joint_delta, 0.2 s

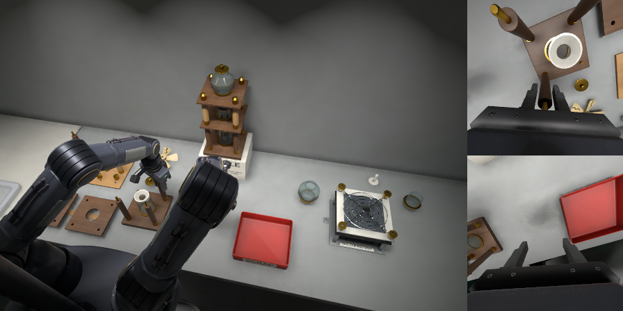R joints 22 20 16 118 -36 46 33, 382 -279 981, 1 0 -100, -23 -97 0, 72. L joints -58 69 -46 88 34 50 161, 468 -35 920, 0 0 -100, 43 90 0, 30. Torso joints 586. Base. Camera -119 -472 1887, 63 15 -77, 21 -98 -2

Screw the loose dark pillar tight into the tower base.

L497503495499505503523500 B500500500
